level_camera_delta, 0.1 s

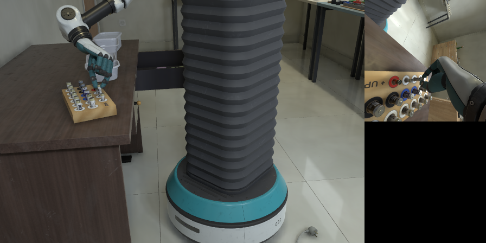R -267 337 1009, -8 88 -46, 99 0 -17, 0, tips 15 36 124, 16 57 125, 7 44 66, -10 41 59, -22 41 54. Base. Camera 1141, -1 42 91, 100 3 0

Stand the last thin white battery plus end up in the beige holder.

R500502500t501505499i501495498m500500500r500500500l500500500 B500500500
